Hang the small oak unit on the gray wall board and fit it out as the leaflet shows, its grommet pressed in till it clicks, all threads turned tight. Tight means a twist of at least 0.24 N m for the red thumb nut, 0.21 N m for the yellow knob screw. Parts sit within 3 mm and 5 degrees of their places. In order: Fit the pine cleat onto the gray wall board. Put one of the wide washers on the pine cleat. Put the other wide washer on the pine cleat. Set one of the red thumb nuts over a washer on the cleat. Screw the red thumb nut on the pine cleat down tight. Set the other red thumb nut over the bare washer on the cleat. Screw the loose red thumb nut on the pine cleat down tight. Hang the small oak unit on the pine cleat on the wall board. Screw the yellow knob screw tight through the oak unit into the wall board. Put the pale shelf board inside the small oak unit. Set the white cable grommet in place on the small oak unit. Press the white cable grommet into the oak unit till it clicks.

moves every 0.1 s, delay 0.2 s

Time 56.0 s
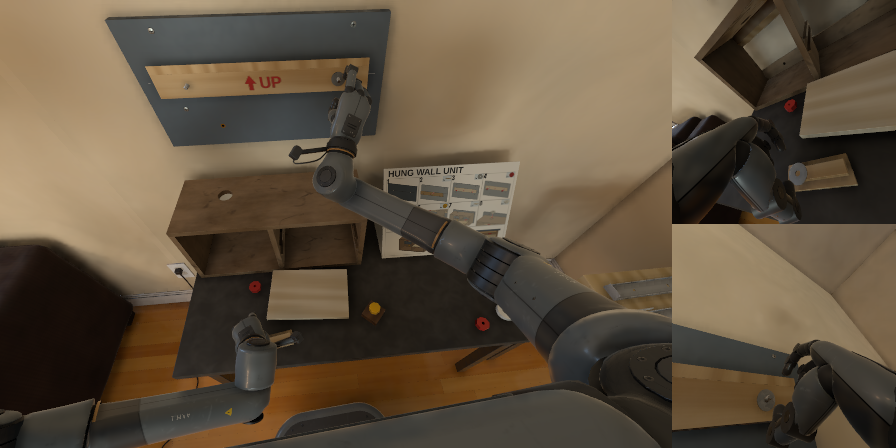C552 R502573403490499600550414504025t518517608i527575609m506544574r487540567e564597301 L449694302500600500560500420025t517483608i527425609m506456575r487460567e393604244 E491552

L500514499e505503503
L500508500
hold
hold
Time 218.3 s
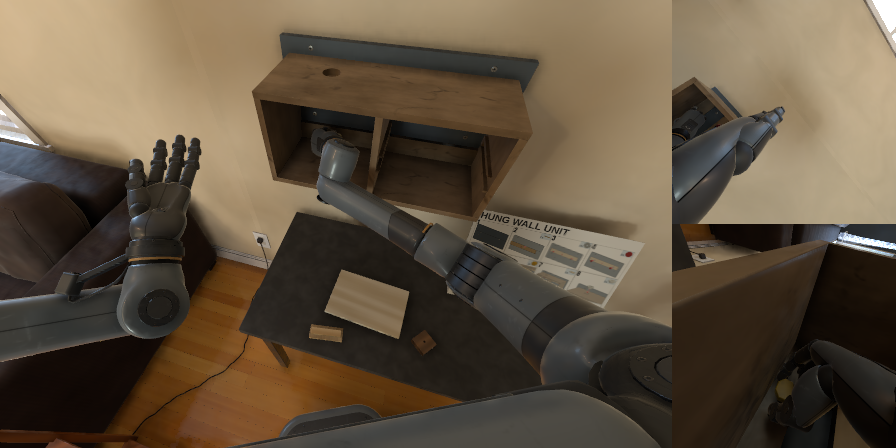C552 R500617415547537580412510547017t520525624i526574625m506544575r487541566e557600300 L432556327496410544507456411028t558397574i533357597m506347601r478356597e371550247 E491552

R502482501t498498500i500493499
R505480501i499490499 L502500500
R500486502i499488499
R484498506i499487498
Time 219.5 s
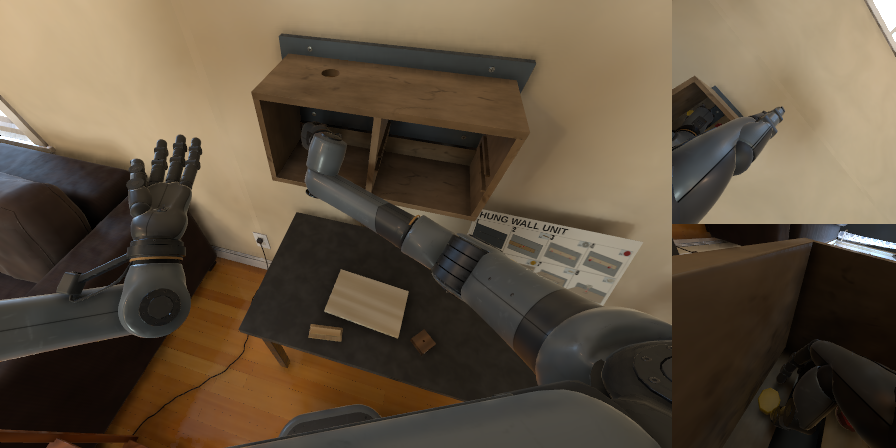C552 R493615417548536580413510548021t511518624i526569625m506544575r487541567e550597303 L432555328497410544507456410028t558397574i533357597m506347601r478356597e371550249 E491552

R522504495t508508499
R515498497t503504499
R507493499t499500500 L502499499
R503488500t497498501
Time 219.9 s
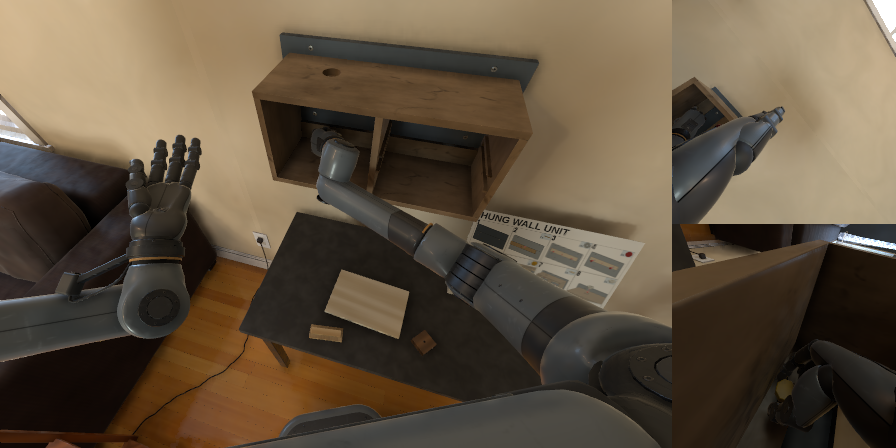C552 R500617415547537580412510547017t520525623i526574625m506544575r487541567e557600299 L432556327497410544507456411028t558397574i533357597m506347601r478356597e371550247 E491552

R502482501i499493499
R505480501t499499500i499490499
R500485502i499488499 L502499499
R485497506i499488499
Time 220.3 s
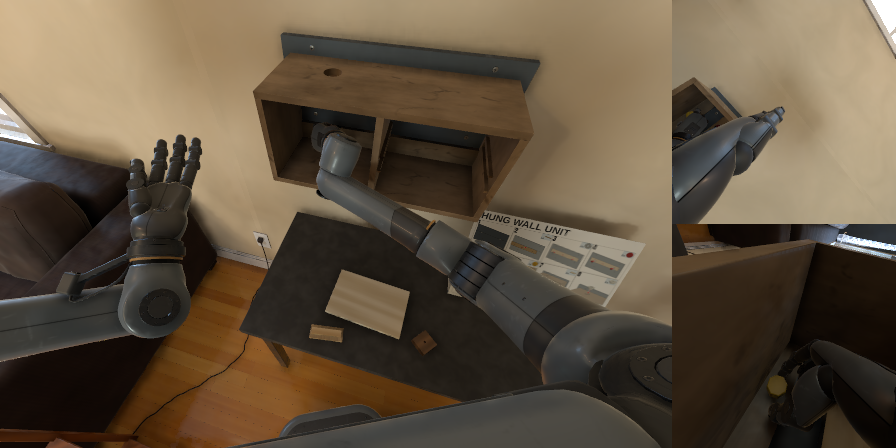C552 R500612415547537580412510547020t517523624i526576626m506544575r487541567e559599301 L432556327496410544507456411028t558397574i533357597m506347601r478356597e372550248 E491552

R476506508i499490498
R482506505i500498499
R493506501i500503500
R501509498i500506501 L500500499
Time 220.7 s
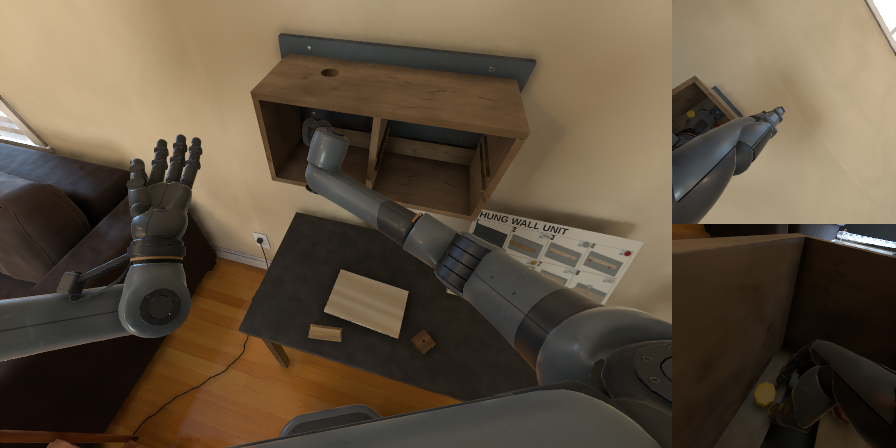C552 R493612417548537580413510548015t517522624i525564624m506544575r487541567e551596303 L432556328496410544507456411028t558397574i533357597m506347601r478356597e371550248 E491552

R503513498
R503515499t503503500 L500500500
R507513499t506504500
R518509496t508507500
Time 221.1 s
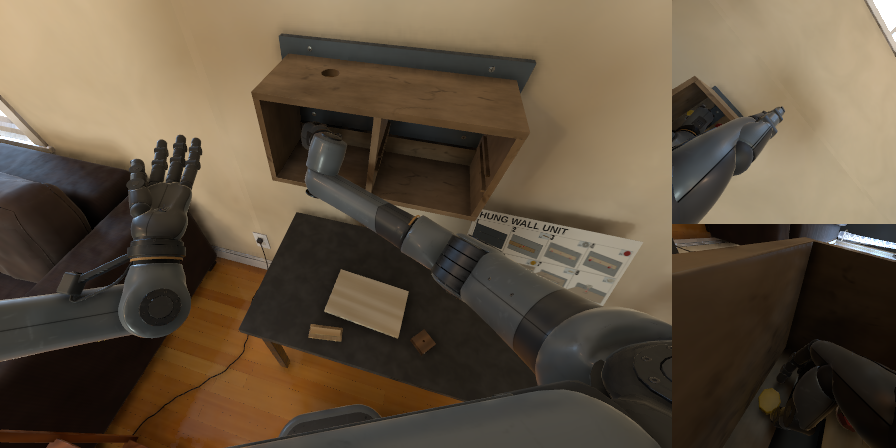C552 R493615418548536580413510548022t512518623i526569625m506544575r487541567e550598303 L432556328497410544508456410028t558397574i533357597m506347601r478356597e371550249 E491552

R522504495t507509500
R515500497t502504500
R507499499t499500500 L502499499
Rt498498500i500496500
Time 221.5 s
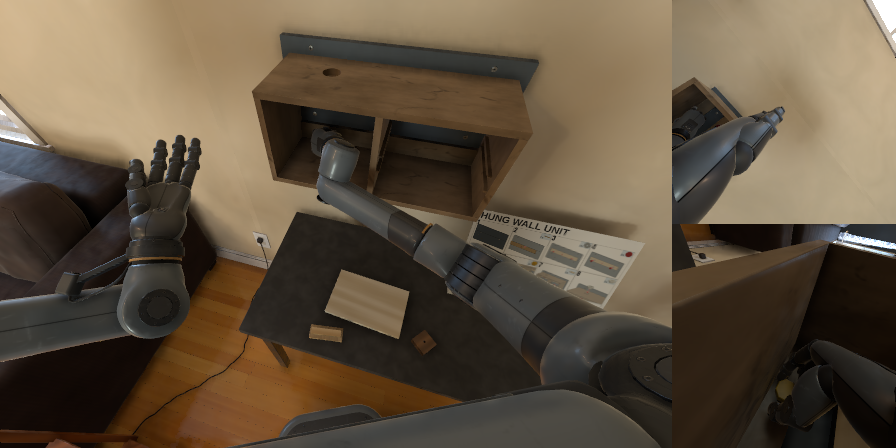C552 R500617415547537580412510547016t519525624i526573625m506544575r487541567e557600299 L432556327497410544507456411028t558397574i533357597m506347601r478356597e371550247 E491552

Ri499494499
R504499501i500493499 L502500501
R504498501t499499500i499493499
R504494500i499492499
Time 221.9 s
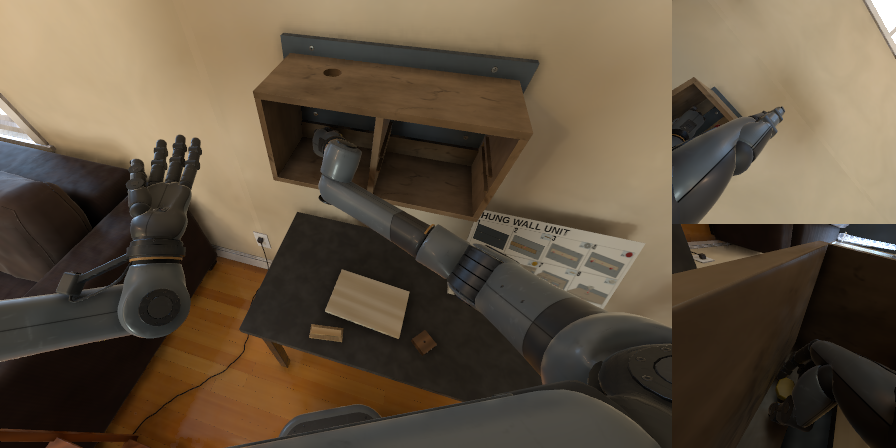C552 R501617415547537580412510547018t517524624i526574625m506544575r487541567e558600300 L432556328496410544507456411028t558397574i533357597m506347601r478356597e372550248 E491552

R503487500i499491499
R503481501i499490498
R505477501i499487498
R500484502i499485497
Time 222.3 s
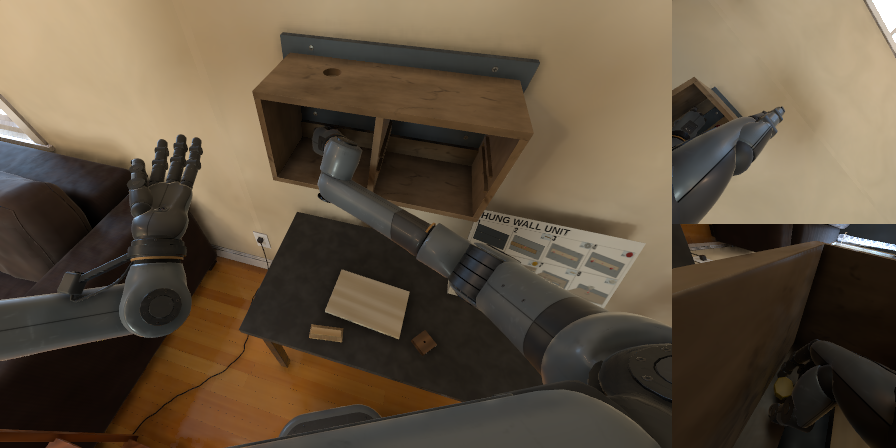C552 R500614414547538580412510547020t517523624i526577626m506544575r487541567e558599300 L432556328496410544507456411028t558397574i533357597m506347601r478356597e372550248 E491552

R485498506i499485497
R476506508i499489497 L501500500
R483506505i500497499
R494506501i500506502
